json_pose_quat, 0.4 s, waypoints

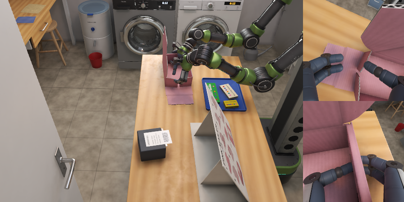R 736 -97 10, 66 -9 -74, -5 -100 8, 3, tips 0 -7 124, 12 12 130, -12 13 129. L 715 173 99, 48 6 -87, 27 -96 9, 40, tips 0 29 129, 12 -28 130, -12 -28 130. Base. Camera 795 1317 1025, 3 -72 -69, -100 -4 0
{"right": {"position": [0.736, -0.097, 0.010], "rotation": [0.045, 0.933, -0.011, 0.356], "gripper": 0.003, "thumb": [0.000, -0.007, 0.124], "index": [0.012, 0.012, 0.130], "middle": [-0.012, 0.013, 0.129]}, "left": {"position": [0.715, 0.173, 0.099], "rotation": [0.009, 0.957, 0.145, 0.250], "gripper": 0.040, "thumb": [0.000, 0.029, 0.129], "index": [0.012, -0.028, 0.130], "middle": [-0.012, -0.028, 0.130]}, "base": [0.000, 0.000, 0.000]}

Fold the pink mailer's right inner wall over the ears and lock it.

{"right": {"position": [0.735, -0.143, 0.006], "rotation": [0.048, 0.933, -0.025, 0.355], "gripper": 0.000, "thumb": [0.000, -0.001, 0.121], "index": [0.012, 0.001, 0.125], "middle": [-0.012, 0.006, 0.125]}, "left": {"position": [0.716, 0.204, 0.075], "rotation": [0.002, 0.964, 0.232, 0.128], "gripper": 0.039, "index": [0.012, -0.028, 0.131]}}
